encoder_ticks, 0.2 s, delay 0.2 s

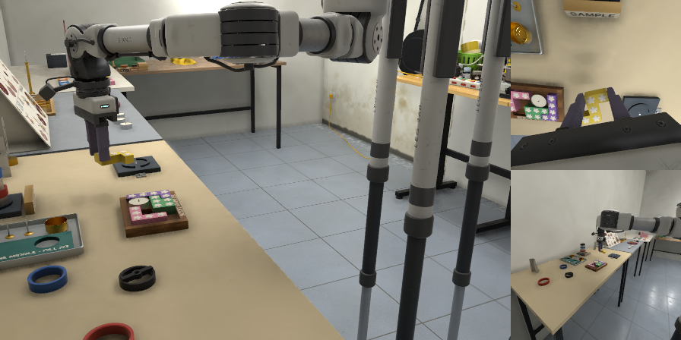R joints -56 95 94 94 86 85 106, 777 88 90, 1 0 -100, 59 -80 1, 41. Torso joints 630. Base. Camera 483 1067 392, -3 -94 -33, -100 3 -1
1408,3126,3117,3119,3025,3017,3254,41,630,0,0,2048

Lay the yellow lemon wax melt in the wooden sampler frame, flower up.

1253,3130,3114,3213,3025,3014,3433,38,630,0,0,2048
